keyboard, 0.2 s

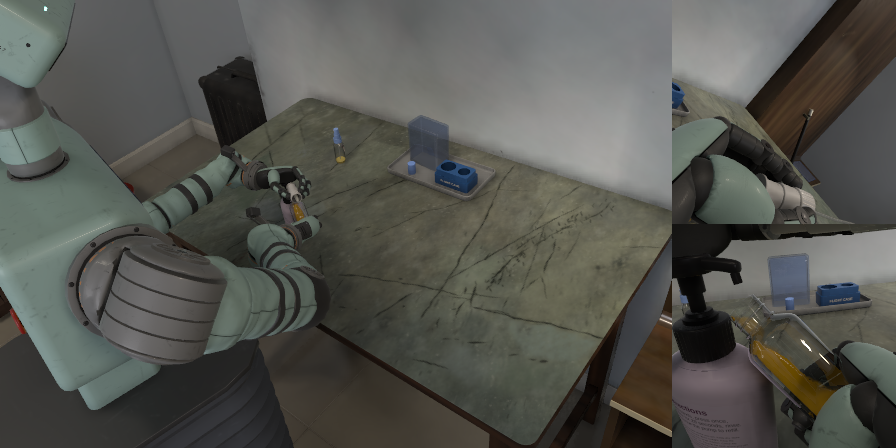R -194 842 1009, -27 64 72, 93 -3 37, 0, tips -6 14 97, 17 29 65, 5 24 60. L -184 714 968, 35 2 -94, -94 0 -35, 14, tips 13 -26 104, 17 -51 105, 4 -53 106. Base. Camera 887, -9 64 76, 99 14 0

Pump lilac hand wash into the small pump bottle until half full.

R> z2 L> a1 f3 x13
